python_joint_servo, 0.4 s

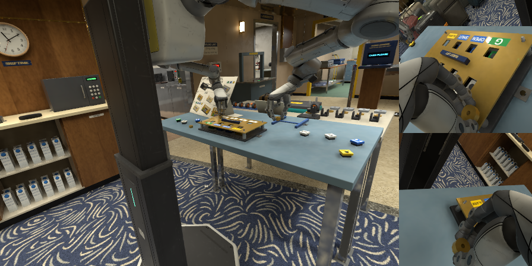R joints 42 61 -64 114 101 -66 -79, 441 -226 955, 0 1 -100, -61 79 0, 15, tips 16 35 134, 27 67 136, 7 65 135, -11 46 60. L joints 48 52 -72 102 100 -56 -72, 500 174 915, 1 0 -100, 44 90 0, 15, tips 16 -34 133, 26 -67 135, 7 -65 134, -11 -46 60. Torso joints 918. Base. Camera -352 -622 1196, 61 72 -33, 74 -66 -9
right.servo_j([0.729, 1.065, -1.126, 1.987, 1.761, -1.157, -1.375])
right.gripper.move(0.015)
right.move_thumb(0.016, 0.035, 0.134)
right.move_index(0.027, 0.067, 0.136)
right.move_middle(0.007, 0.065, 0.135)
right.move_ring(-0.011, 0.046, 0.060)
left.servo_j([0.835, 0.913, -1.261, 1.776, 1.747, -0.979, -1.256])
left.gripper.move(0.015)
left.move_thumb(0.016, -0.034, 0.133)
left.move_index(0.026, -0.067, 0.135)
left.move_middle(0.007, -0.065, 0.134)
left.move_ring(-0.011, -0.046, 0.060)
torso.move(0.918)
base.move(0.000, 0.000, 0.000)

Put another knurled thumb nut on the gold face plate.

right.servo_j([0.854, 0.818, -1.299, 2.104, 1.669, -1.457, -1.595])
right.gripper.move(0.000)
right.move_thumb(0.018, 0.065, 0.121)
right.move_index(0.023, 0.049, 0.129)
right.move_middle(0.006, 0.051, 0.129)
left.servo_j([0.986, 0.718, -1.357, 1.582, 1.808, -1.463, -1.933])
left.gripper.move(0.017)
left.move_thumb(0.016, -0.034, 0.132)
left.move_index(0.026, -0.068, 0.135)
left.move_middle(0.007, -0.066, 0.134)
